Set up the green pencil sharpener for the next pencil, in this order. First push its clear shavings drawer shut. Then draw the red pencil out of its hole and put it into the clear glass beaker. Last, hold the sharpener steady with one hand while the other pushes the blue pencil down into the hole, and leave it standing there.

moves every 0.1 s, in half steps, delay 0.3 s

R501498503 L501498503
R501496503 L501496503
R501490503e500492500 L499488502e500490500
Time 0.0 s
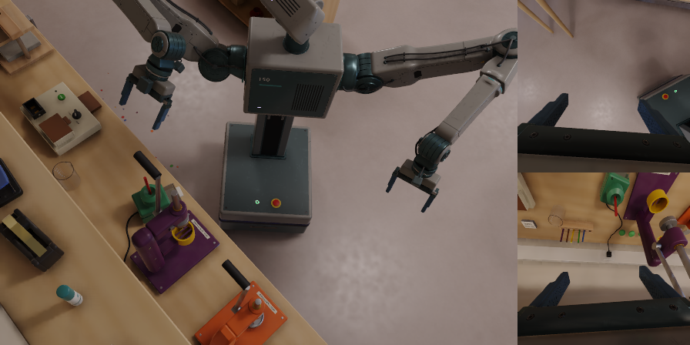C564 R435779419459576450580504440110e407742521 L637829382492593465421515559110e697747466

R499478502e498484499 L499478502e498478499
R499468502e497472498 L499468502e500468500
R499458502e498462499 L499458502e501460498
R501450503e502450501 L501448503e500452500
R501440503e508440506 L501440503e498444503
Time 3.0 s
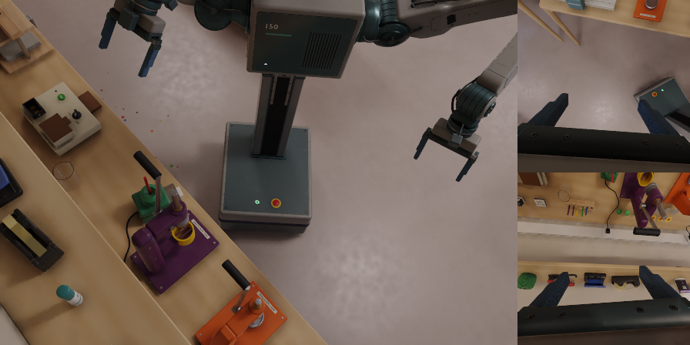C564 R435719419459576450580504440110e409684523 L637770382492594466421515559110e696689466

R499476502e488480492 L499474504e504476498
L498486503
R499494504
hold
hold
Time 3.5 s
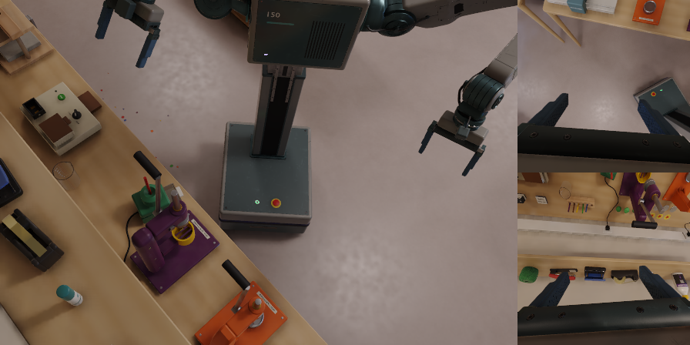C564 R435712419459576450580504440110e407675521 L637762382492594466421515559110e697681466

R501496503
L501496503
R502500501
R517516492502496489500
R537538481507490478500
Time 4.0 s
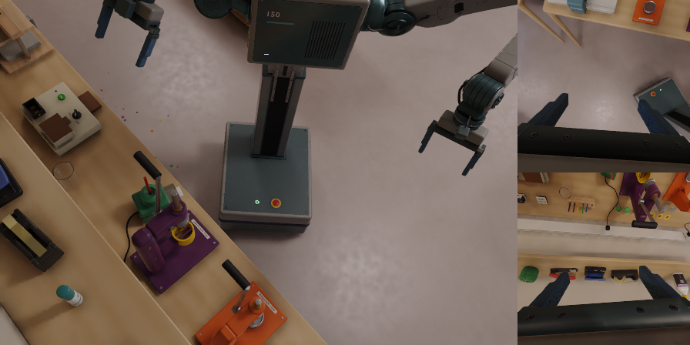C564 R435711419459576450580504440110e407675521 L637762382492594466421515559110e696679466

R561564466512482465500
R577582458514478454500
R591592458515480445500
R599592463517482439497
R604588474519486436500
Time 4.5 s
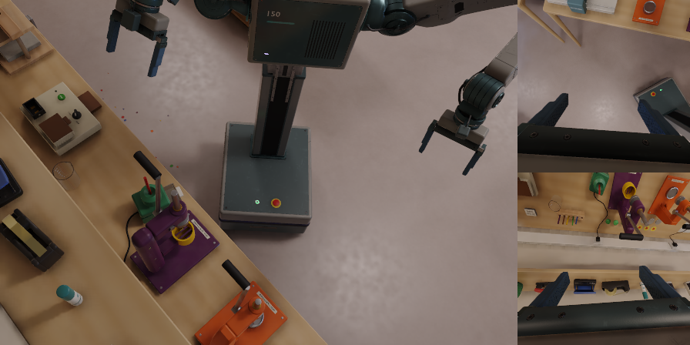C564 R442719415474584452584495446110e405674516 L637762382492593465421515559110e696680466

R608580483520490431496
R608572491521496430500
R605562491521502430500
R597554493523508431500
R591546494523512431500
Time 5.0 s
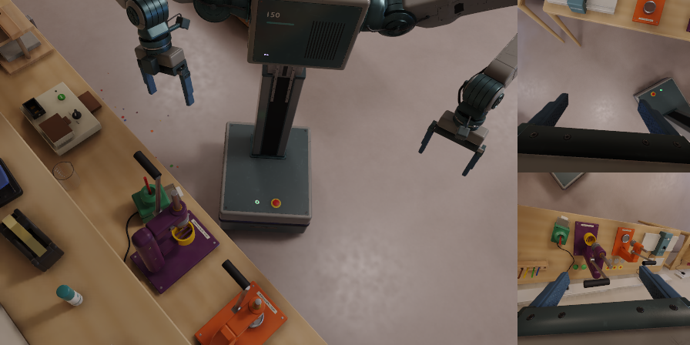C564 R465740407522591464579462453107e396681498 L637762381492594466421515559110e696680466

R582540493523516434500
R570534492525520435497
R558530489527526439500
R549528487529530440500
R537530484529536442500e485610490
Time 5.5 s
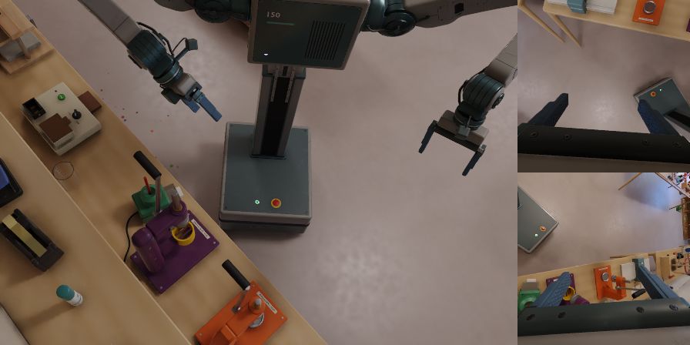C564 R485752404564573474547437439103e388697484 L637762382492594466421515559110e697680466

R528532483530538445500e487624498
R516534480530540448500e490618508
R507538478532542452497e498576513
R497544479535546456500e499540504
R489552481535548459500e499516504
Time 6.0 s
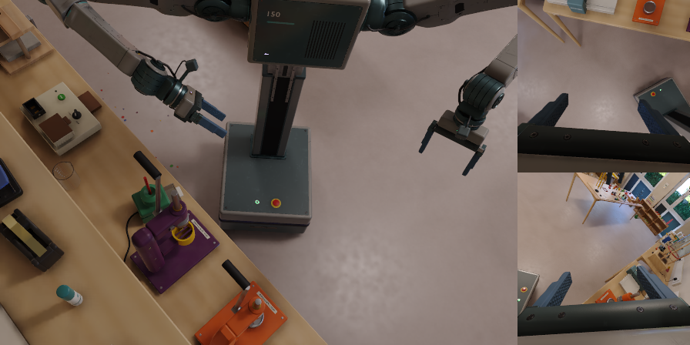C564 R495760400585542467495444417103e383723479 L637762382492594466421515559110e697680466

R480560484536548464500e500516507
R472568488537548470500
R471560493531540480500
R477542499521528487500e501516513
R484526502512518493500e499492497
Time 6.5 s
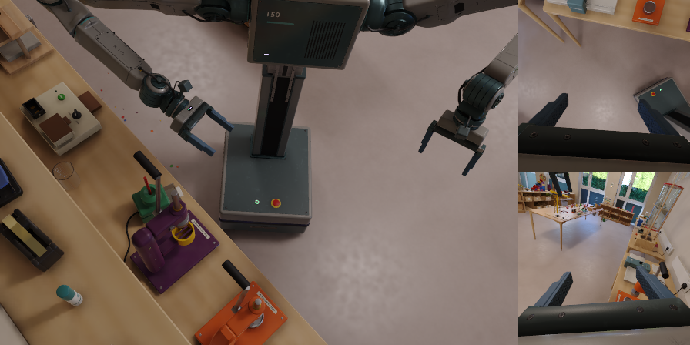C564 R493772395579527445450476417100e384732482 L637762382492594466421515559110e697680466

R489518502511512495500e498472484
R492516504509510494500e498464477
R492514504509510494500e498472482
R491516506509512494500
R489516505509512494500e500502500
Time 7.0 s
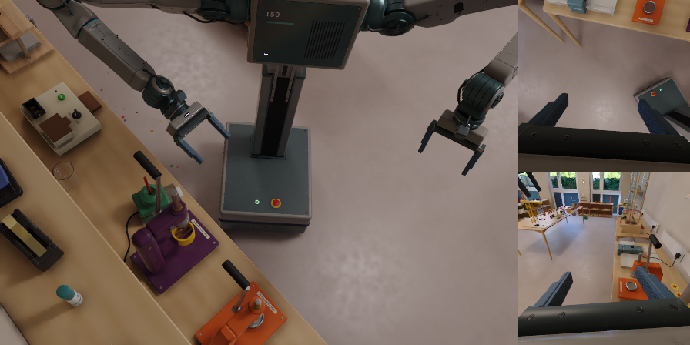C564 R489779395572528437437489423100e384733483 L637762382492593465421515559110e697680466

R487518505509512494497e501512510
R480530508514518493500e502528523
R471548512522528488500e505544539
R462568518529536486500e511572566
R454586529535544487500e513566574
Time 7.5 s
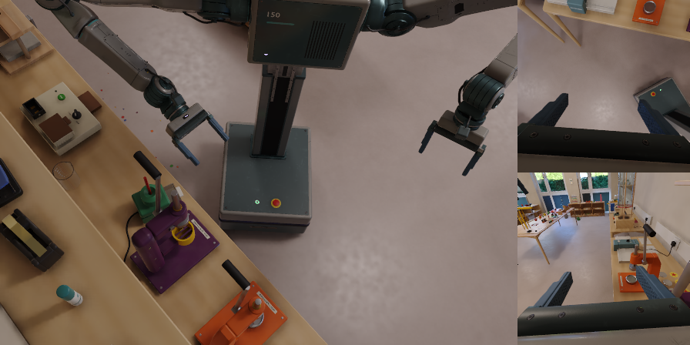C564 R487784395568529432430498429100e383731482 L637762382492594466421515559110e697680466

R445600542541548489500e517558574
R439608555543550490500e518544573
R434610562542552492497
R434606566538550497500
R431604567535550502500
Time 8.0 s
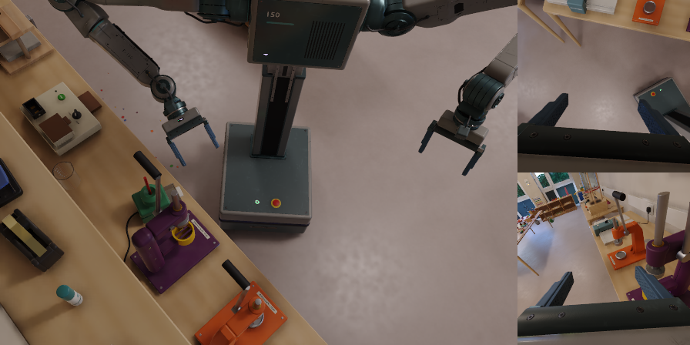C564 R477802400548541423413520456097e386744495 L637762382492594466421515559110e697680466

R422600558525548510500
R417598545514548514494
R423594528505542521500
R437590511498538525500
R456588501497532527497
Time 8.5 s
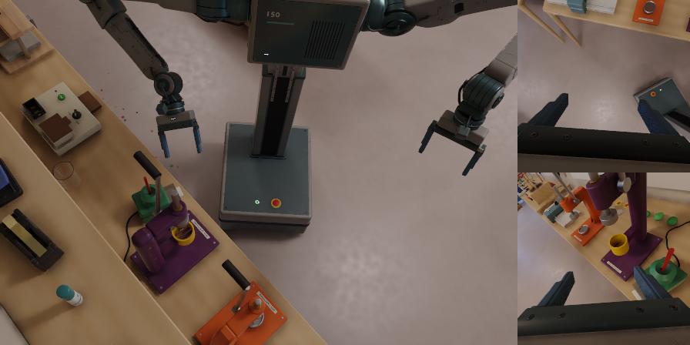C564 R461826414518561423404526499088e395757517 L637762382492594466421515559110e696680466

R481594499502528523500
R503598499507526519500
R533602498512524515500
R559602494515518510496
R583592488517512504500
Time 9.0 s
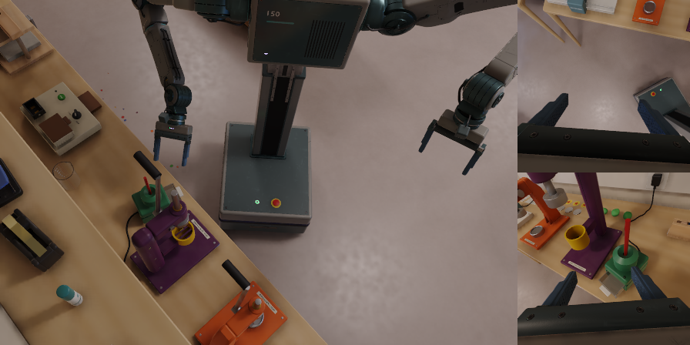C564 R450847416486561422404509525085e428787541 L637762382492593465421515559110e696679466

R595578484514508500500
R585558485514504497500
R567540487509502497500
R539522492
hold
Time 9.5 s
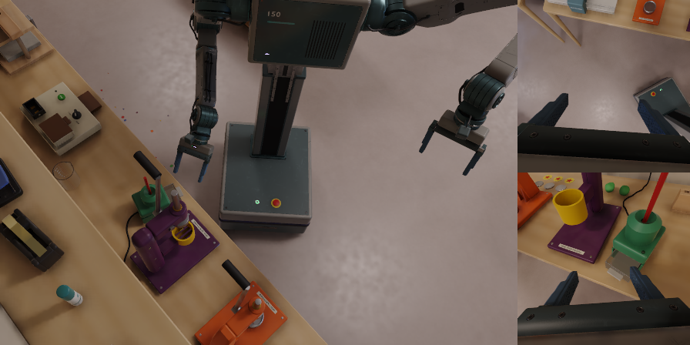C564 R465868413473568432407500536081e476810540 L638762382492594466421515559110e696679466

R502502501501500498500
hold
hold
hold
R499498502
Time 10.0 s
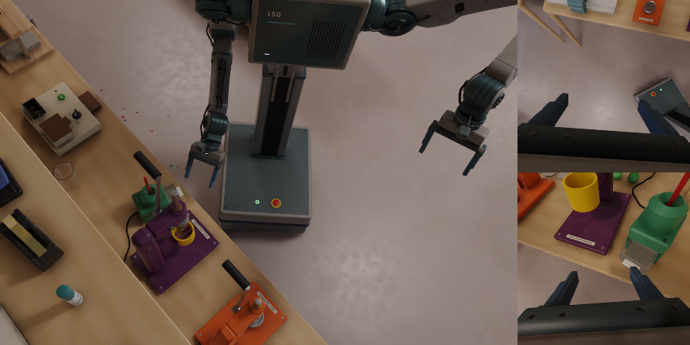C564 R472872412474571434407500537081e491813536 L637762382492594466421515559110e696679466

R498498503
R495498504
hold
hold
hold
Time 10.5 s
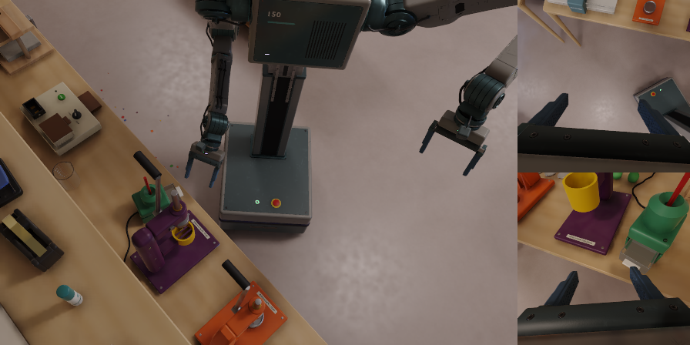C564 R472872412474571434407500537081e490813536 L638762382492593466421515559110e696679466

R499498502
hold
R495506504500500500460
R487526505500500500460
R476548508500500500460
R468564508
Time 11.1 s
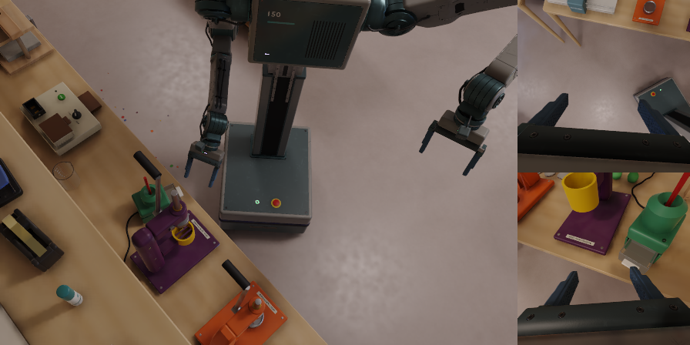C564 R472872412474571434407500537081e490813536 L637762382492594466421515559110e696680466

R465568505
R464560503500500500460
R462548499500500500460
R463530494500500500460
R462516489
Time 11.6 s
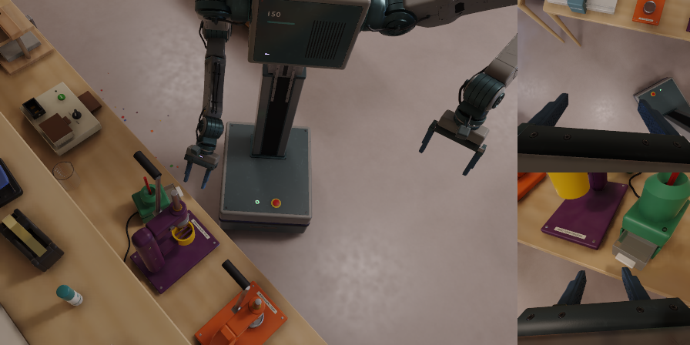C564 R467882413474571434407500537045e484814535 L637762382492593466421515559110e696679466

R462506484
R462502484
R465498484
R467498485
R472498488
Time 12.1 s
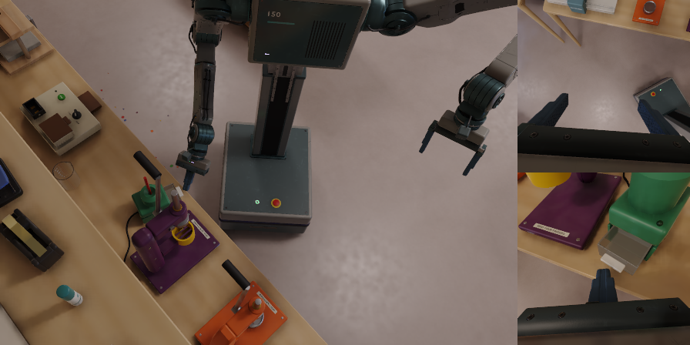C564 R459889411474571434407500537000e475816531 L637762382492593466421515559110e696680466

R478498490
R483498493
R486498495
R486498495
R488498497
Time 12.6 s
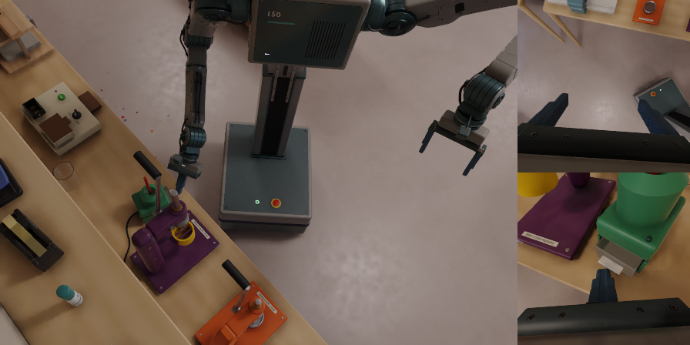C564 R453889408474571434407500537000e468816528 L637762382492593466421515559110e696680466

R489498498
R491498496
R491498496
R491498496
hold
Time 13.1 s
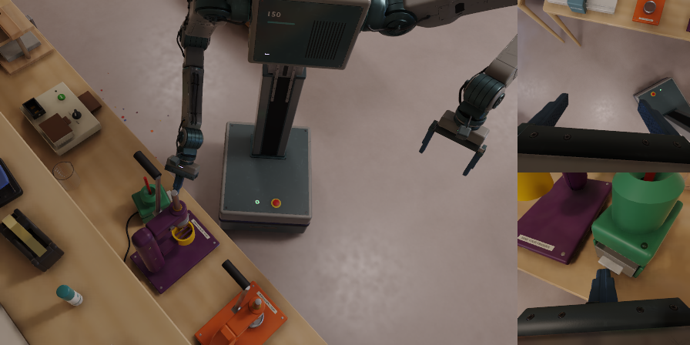C564 R451889407474571434407500537000e465816527 L638762382492594466421515559110e696679466

R496498499
hold
hold
R509474508500502500507
R519446515500504500514
R513410513499508502500
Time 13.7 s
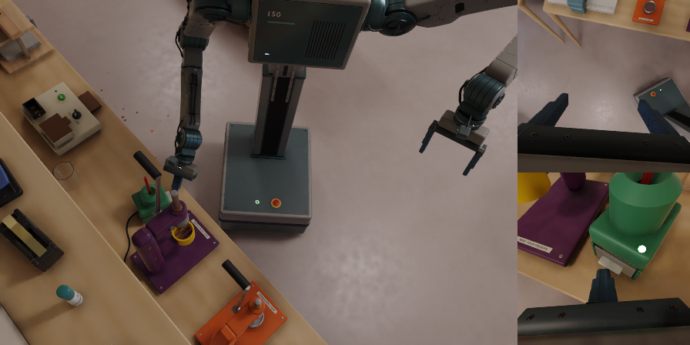C564 R450889406474571434407500537000e464816526 L638762382492593466421515559110e696680466

R494388508499510502523
R473376501500512500500
R461374498500512500510
R454374493500512500500
R453374490500512500509
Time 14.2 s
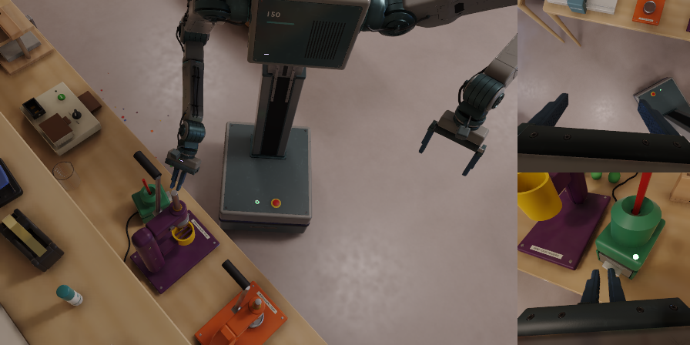C564 R451876408471571435409500541022e464814531 L637762382492594466421515559110e696679466

R455376491500514500500
R458382494500512500504
R467402495499510502500
R475426498499508502500
R486458500
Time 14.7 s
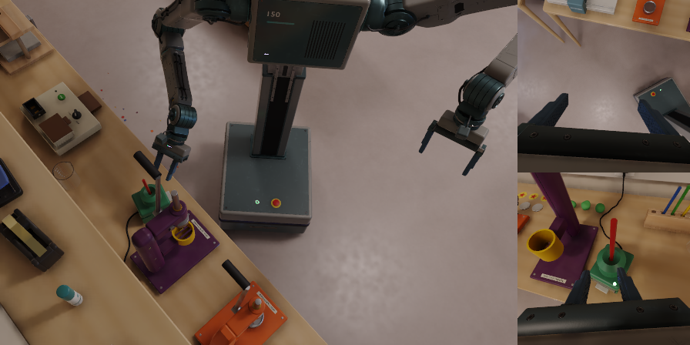C564 R441846406465571439413500550045e436804527 L637762382492594466421515559110e696680466

hold
hold
hold
R494514491500500500497
R489530481500500500495
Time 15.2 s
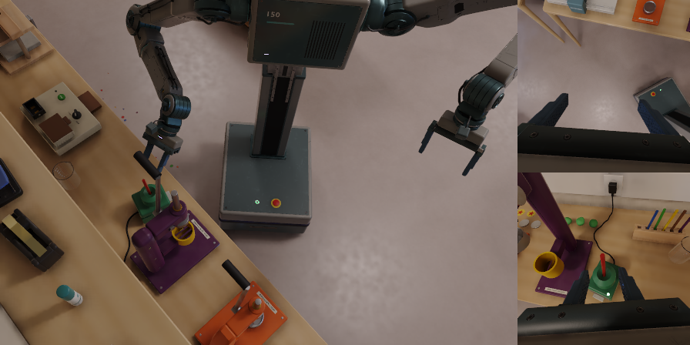C564 R437834406462571441416500554045e425798523 L637762382492594466421515559110e696680466

R485540473
R485542473
R485538476
R486532481
R487526484
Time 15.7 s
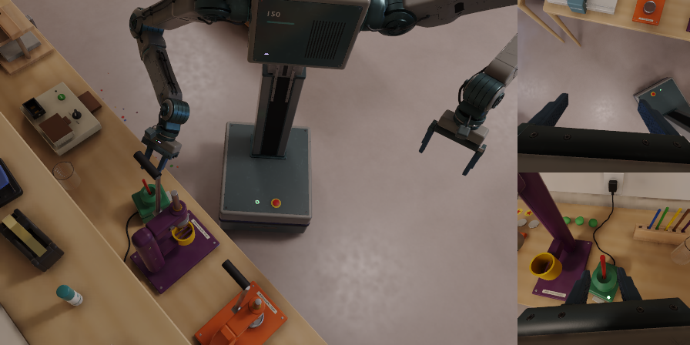C564 R436838403462571441416499554040e428801521 L637762382492593465421515559110e696680466

R490520486
R492512490
hold
hold
R501500503498500499460
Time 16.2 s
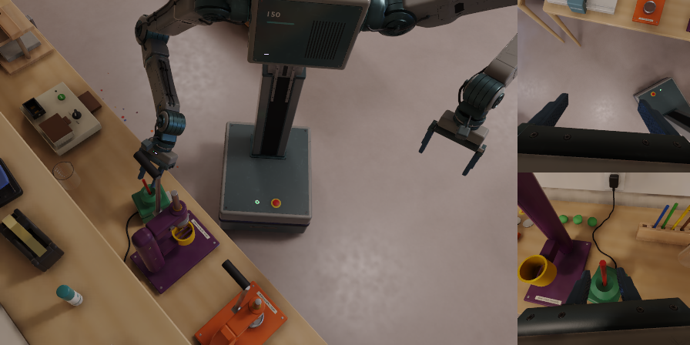C564 R433845398462571441416499554040e432806518 L637762382492594466421515559110e696680466

hold
hold
hold
R499498502
hold
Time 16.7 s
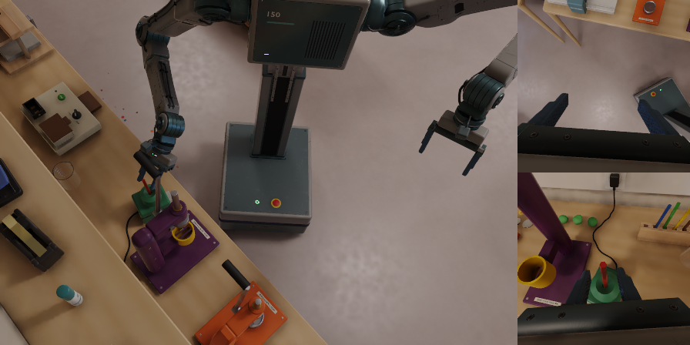C564 R432846397462571440416500554037e432806518 L637762382492594466421515559110e697680466

hold
hold
R499470502
R499442502
R499414502
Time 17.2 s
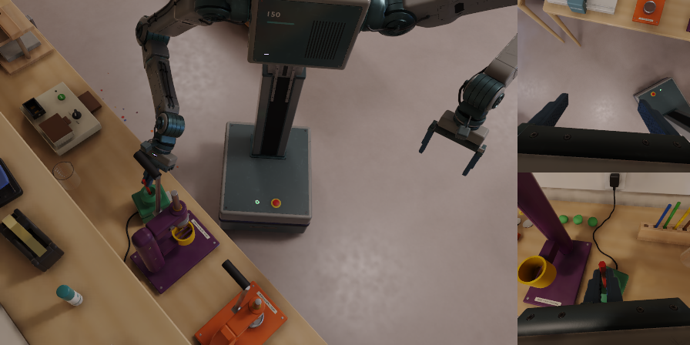C564 R432846397462571440416500554007e432806518 L637762382492594466421515559110e696680466

R492408504500502500500
R464432514501516498500
R430468525501530498500
R404496534502540497500
R392506538502544497500
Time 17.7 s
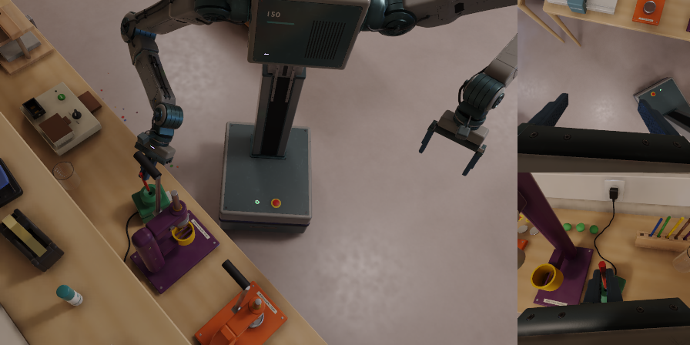C564 R432832397462571441416500555007e422799515 L637762382492594466421515559110e696680466

R391510540502544497500
R391512540501544498500
R393512541501544498500
R393512541502546497500
R394510542502546497500
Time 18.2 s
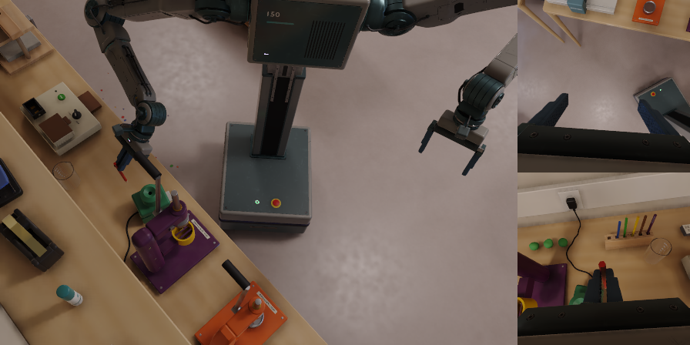C564 R408832406446573457439501579007e397771507 L637762382492593465421515559110e697680466

R396510541502546497500
R396510541502544497500
R396510541502544497500
R401510539502544497500e480390407
R411510536502540497500e490416414
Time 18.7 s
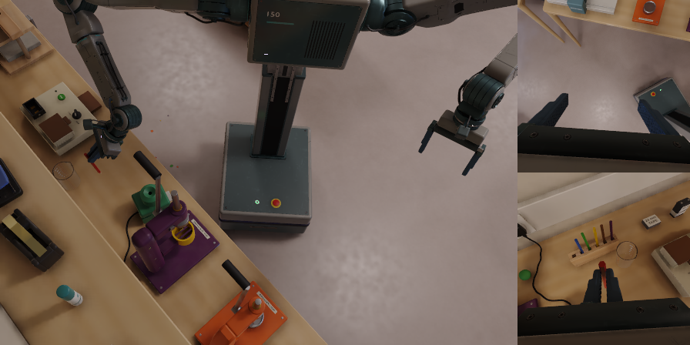C564 R384835414437575479470501595007e386745495 L637762382492593465421515559110e697680466

R440506525501528498500e496448442
Re500474468
hold
hold
hold
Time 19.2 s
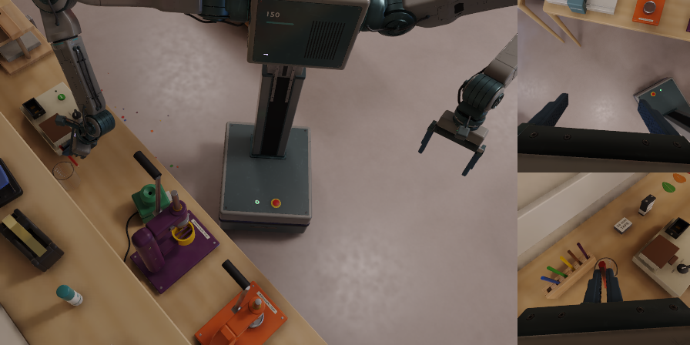C564 R367838420435576496494500600007e383729480 L637762381492594466421515559110e697680466

hold
hold
hold
hold
R502496504e500506507
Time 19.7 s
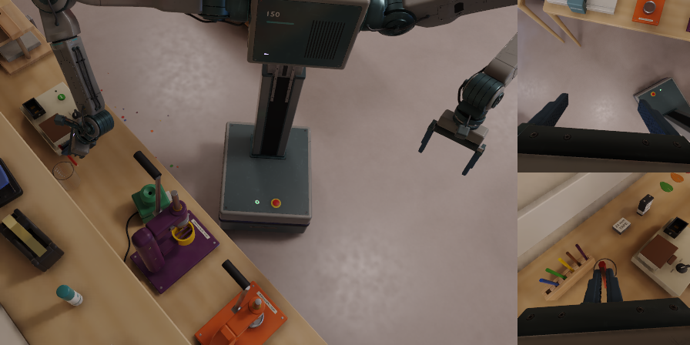C564 R367838421435576496495500600007e383728479 L637762382492593465421515559110e697680466

R502494504e500514514
Re501512513
R502496504500500500500
R502496501e500502500
hold
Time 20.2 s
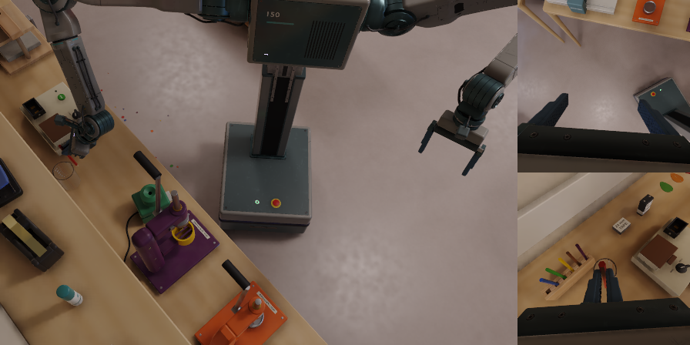C564 R367838421435576497495500600007e383729480 L637762382492594466421515559110e697680466

hold
R486496503502508501500e506568562
R474500502503514499500e515614589
R462506503504524498500
R448508501506528499500
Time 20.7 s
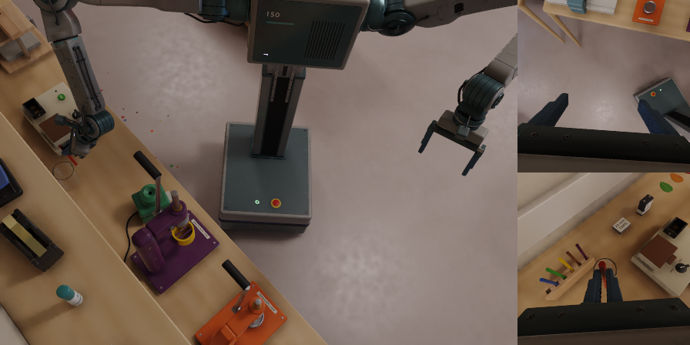C564 R367838420435576497495500600007e383730481 L637762381492594466421515559110e697680466

R445514499506534499500
R446518498507536500500
R456532494507530497500
R466550494507518493500
R476566496507508490500
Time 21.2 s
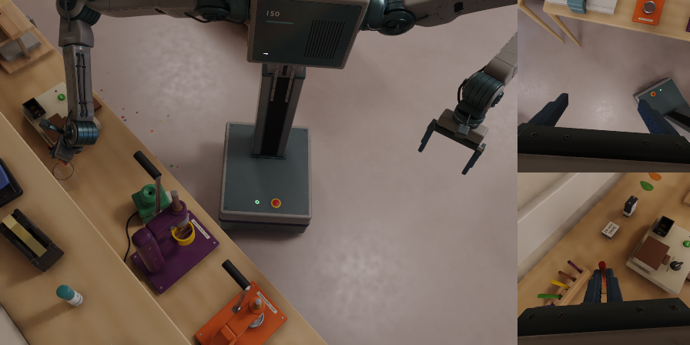C564 R357840421437577513516496599007e389757495 L637762382492593465421515559110e697680466

R482574498507502490500
R488578497507500490500
R489578495507498490500
R491568496504498491500
R492552497503498492500
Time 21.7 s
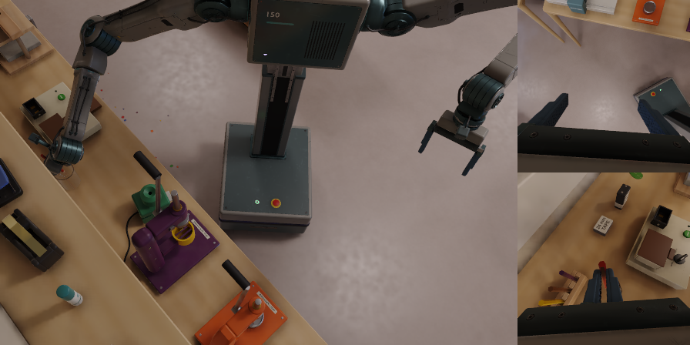C564 R350853419444579525526488596007e399781490 L637762382492594466421515559110e697680466

R496536499503500495500
R499526502502500497527
R502516501
R503508502
R502500501500500500500
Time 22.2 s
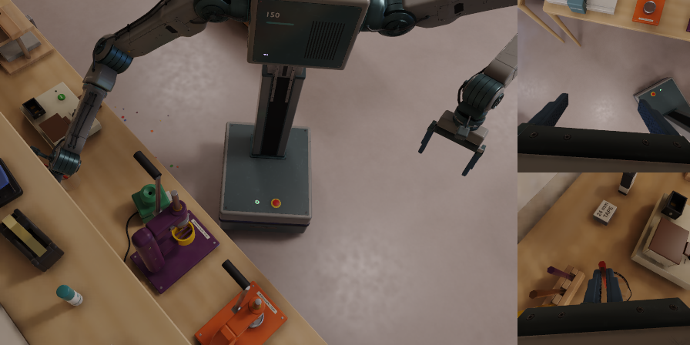C564 R348866418449582528525483595007e407792483 L637762381492594466421515559110e697680466

hold
hold
hold
hold
R512478496500500500503
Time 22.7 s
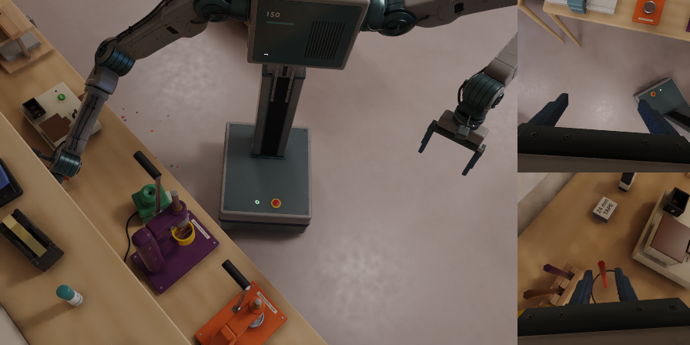C564 R348868418450582528525483595034e408794482 L637762382492594466421515559110e697680466

R525460488500500500506
R536446479
R541448472499496502500
R536458469495482504496
R529468464492466509493
R523476462489454512500
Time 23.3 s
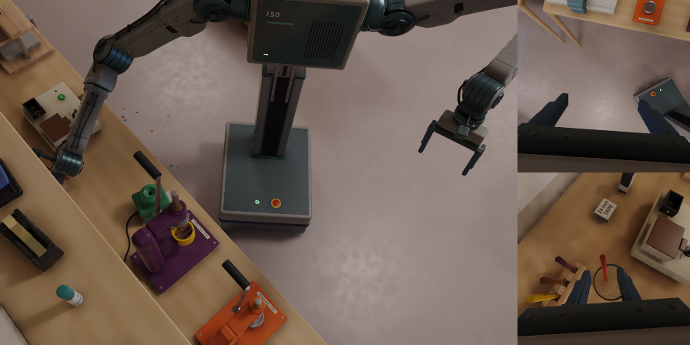C564 R353862415450582528525483595040e407792483 L637762382492594466421515559110e697680466

R522480457486450514496
R523484455486448514500
R525486452486448514497
R525490452488448514500
R525494452487448515496
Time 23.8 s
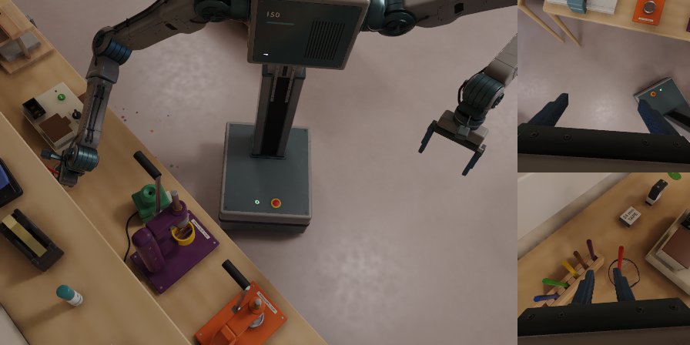C564 R359856406438579506497491600029e406790489 L637762382492594466421515559110e697680466

R527500453486448514500
R530506452486448514497
R529512454487448513500
R528516459488452514500
R523516465491462510500
